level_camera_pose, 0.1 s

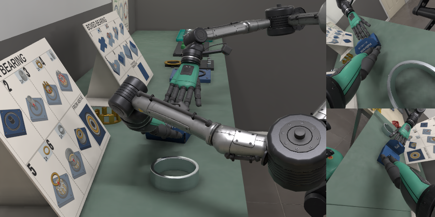R 77 402 1153, 1 100 4, -33 4 -94, 29, tips 56 104 74, 27 143 96, 4 153 102, -18 145 97, -40 123 85. L -20 424 860, 2 100 5, -29 5 -96, 28, tips 56 -104 75, 27 -143 97, 4 -150 105, -18 -146 96, -40 -122 85. Base. Camera 426, 0 32 95, 100 1 0
R519601538501600504467504406029t500500500i500500500m500500500r500500500l500500500 L495606465502600505471505404028t500500500i500500500m500500500r500500500l500500500 B500500500

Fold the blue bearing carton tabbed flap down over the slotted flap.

R520603539504600508467509406014m497490510 L495606466502600504471505405030t501500500m500497496r500501500
